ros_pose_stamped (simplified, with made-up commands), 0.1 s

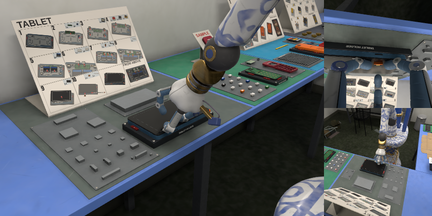R 564 20 39, 56 6 -83, 31 91 28, 31, tips 0 -23 133, 20 12 133, -21 12 132. Base. Camera 72 498 419, 66 -61 -45, -68 -73 -1
pose: {position: {x: 0.5643, y: 0.0197, z: 0.0393}, orientation: {x: 0.190, y: 0.936, z: 0.090, w: 0.281}}
gripper: {position: 0.0310}
thumb: {thumb_x: 0.0000, thumb_y: -0.0233, thumb_z: 0.1327}
index: {index_x: 0.0200, index_y: 0.0119, index_z: 0.1326}
middle: {middle_x: -0.0206, middle_y: 0.0121, middle_z: 0.1324}
base: {forward: 0.0000, left: 0.0000, turn_left: 0.000}

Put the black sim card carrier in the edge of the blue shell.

pose: {position: {x: 0.5639, y: 0.0197, z: 0.0368}, orientation: {x: 0.191, y: 0.936, z: 0.091, w: 0.280}}
thumb: {thumb_x: 0.0000, thumb_y: -0.0217, thumb_z: 0.1327}
index: {index_x: 0.0190, index_y: 0.0110, index_z: 0.1326}
middle: {middle_x: -0.0196, middle_y: 0.0116, middle_z: 0.1324}
base: {forward: -0.0001, left: 0.0000, turn_left: 0.000}
